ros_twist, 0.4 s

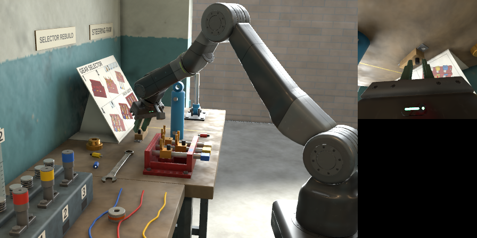R 596 -512 44, 32 -38 -87, 77 64 0, 24. Base. Camera 389 910 477, 4 -96 -27, -100 -5 3

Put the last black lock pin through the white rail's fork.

twist: {linear: {x: 0.003, y: -0.001, z: -0.013}, angular: {x: 0.00, y: 0.00, z: 0.00}}
gripper: {position: 0.000}
cmd_vel: {linear: {x: 0.000, y: 0.000}, angular: {z: 0.000}}
